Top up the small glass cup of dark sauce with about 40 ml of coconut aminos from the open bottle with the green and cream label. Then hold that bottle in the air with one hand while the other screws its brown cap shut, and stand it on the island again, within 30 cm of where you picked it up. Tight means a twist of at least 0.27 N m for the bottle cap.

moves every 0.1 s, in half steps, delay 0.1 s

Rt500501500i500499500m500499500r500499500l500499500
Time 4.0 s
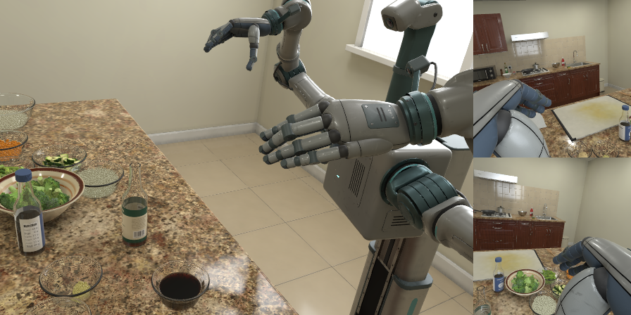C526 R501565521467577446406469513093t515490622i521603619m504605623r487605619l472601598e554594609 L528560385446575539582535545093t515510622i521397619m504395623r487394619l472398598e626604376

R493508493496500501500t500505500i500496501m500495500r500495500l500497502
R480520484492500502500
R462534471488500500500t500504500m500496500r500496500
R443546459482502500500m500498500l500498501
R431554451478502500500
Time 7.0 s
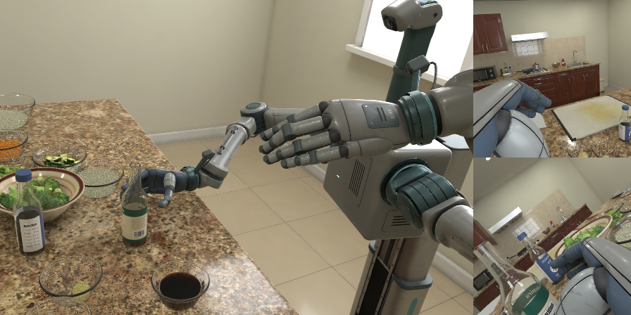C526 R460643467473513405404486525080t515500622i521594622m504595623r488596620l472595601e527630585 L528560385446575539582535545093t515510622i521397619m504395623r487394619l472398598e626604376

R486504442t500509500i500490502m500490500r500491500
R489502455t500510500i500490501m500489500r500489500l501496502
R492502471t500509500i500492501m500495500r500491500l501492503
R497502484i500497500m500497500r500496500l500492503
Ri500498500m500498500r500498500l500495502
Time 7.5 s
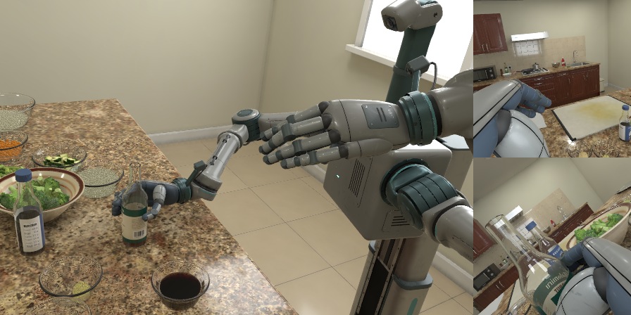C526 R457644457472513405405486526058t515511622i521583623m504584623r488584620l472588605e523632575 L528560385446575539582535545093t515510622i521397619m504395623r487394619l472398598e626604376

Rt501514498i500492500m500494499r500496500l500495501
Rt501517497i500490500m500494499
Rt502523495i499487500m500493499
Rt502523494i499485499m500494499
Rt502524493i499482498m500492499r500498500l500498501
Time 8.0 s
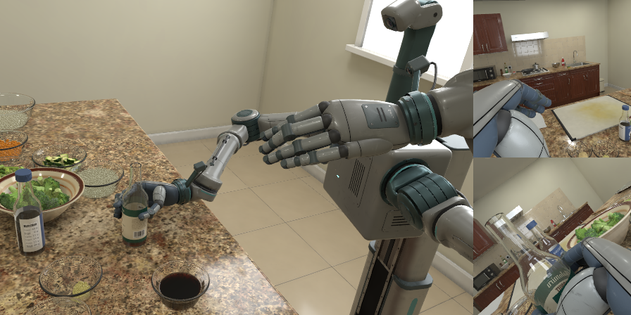C526 R457644457472513405405486526044t516519622i521580623m504576622r488580620l472581606e522632575 L528560385446575539582535545093t515510622i521397619m504395623r487394619l472398598e626604376

Rt502527491i500479497m500492499r500493500l500494501
Rt502529490i500479496m500492499r500492500l500492501
R500500500t503531489i500478496m500492499r500492500l500492501
R500496500
R502480500502500502500i499480497r500494499l500496500
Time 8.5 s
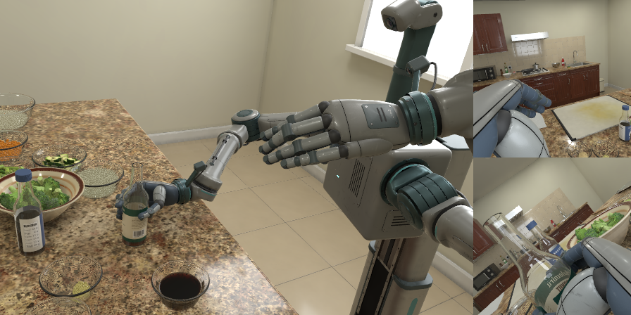C526 R457644457472513405405486526039t515519621i521576623m504571622r488573620l472574607e522632575 L528560385446575539582535545093t515510622i521397619m504395623r487394619l472398598e626604376

R504458499504500501500e497480507
R512444500515504501500
R520438500527506503500t503533489l501500500
R528444498533506503500
R528454496535506503500
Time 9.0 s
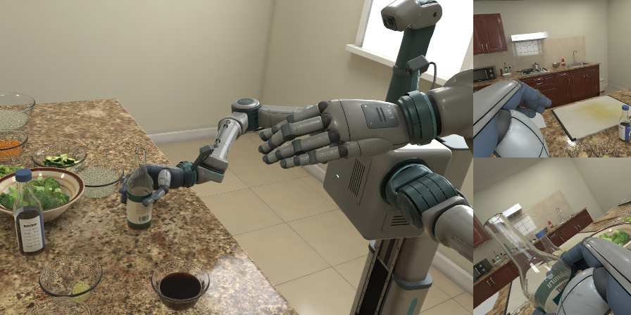C526 R459632457469525408406481527040t515518621i521576623m504570622r487571620l472574607e521623576 L528560385446575539582535545093t515510622i521397619m504395623r487394619l472398598e626604376

R530466496537506503500
R530476496539508502500l500497500
R532490496537508503500
R531500494537506503500e494460473
R529506494537506503500t503532489l501500500
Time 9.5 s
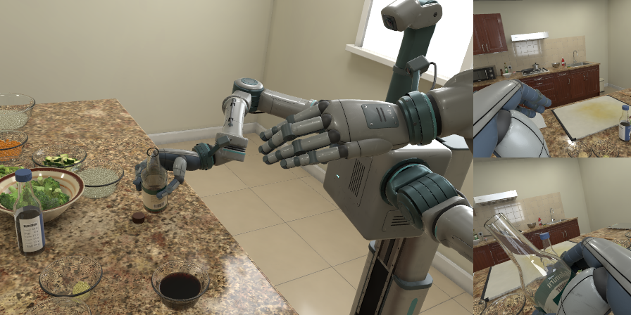C526 R467627456462554425408470525040t515518621i521576623m504570622r487571620l472573607e519606572 L528560385446575539582535545093t515510622i521397619m504395623r487394619l472398598e626604376

R529508494537508503500
R531510492538508505500
R534514487537506503500
R534516487537506503500l500498500
R532516487537508503500
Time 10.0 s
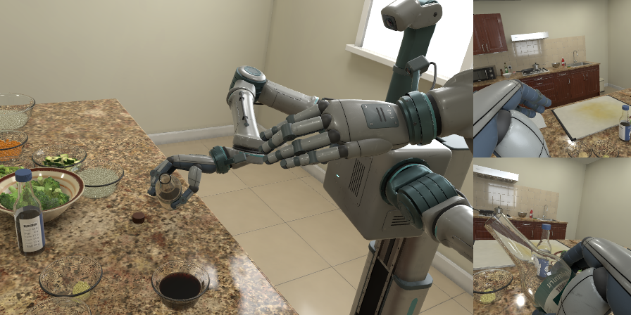C526 R476632455456576453411459518040t515518621i521576623m504570622r487571620l472574607e518592558 L528560385446575539582535545093t515510622i521397619m504395623r487394619l472398598e626604376

R532518485537508503500
R533520483537508503500e510468429
R533520481535506503500e513474432
R533522481531506502500
R527520482529506502500
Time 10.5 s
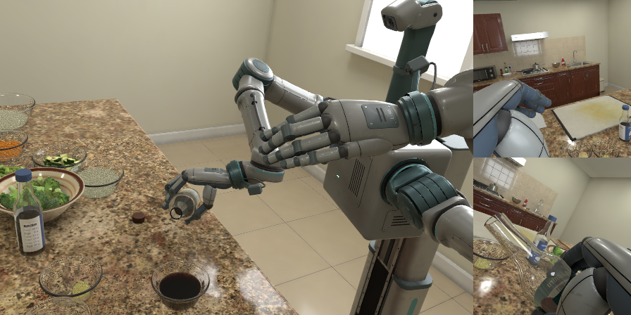C526 R484638451451586483413452510040t516518621i521576623m504570622r487571620l472573607e521583540 L528561384446575539582535545093t515510622i521397619m504395623r487394619l472398598e626604376

R525520483527506503500t501532490m500494498l500500501
R521518483521504502500
R518516486516502501500
R514512491514502499500
R511508494512502500500i500481497l501500500
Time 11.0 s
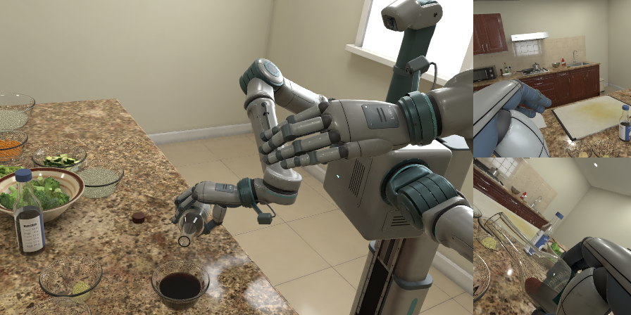C526 R489642448450587501413450504040t516518622i521576623m504570622r487571620l472574608e524580528 L528560384446575539582535545093t515510622i521397619m504395623r487394619l472398598e626604376

R507504496
hold
hold
hold
R500504500506500501500
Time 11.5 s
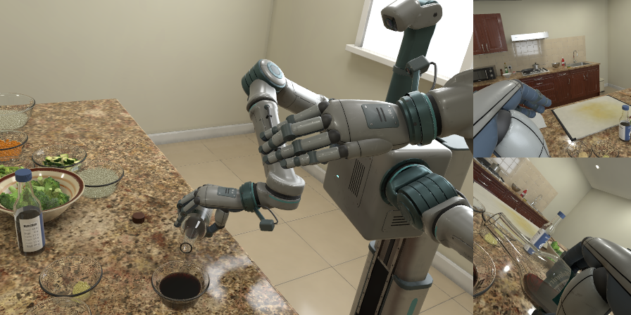C526 R490643447450587504413450502040t516518622i521576623m504570622r487571620l473574608e526580524 L528560385446575539582535545093t515510622i521397619m504395623r487394619l472398598e626604376

R498508502510500500500
R498508502512498500500
R500506500512500500500
R502502500512500498500
R502500500510500498500t501532490l499500500
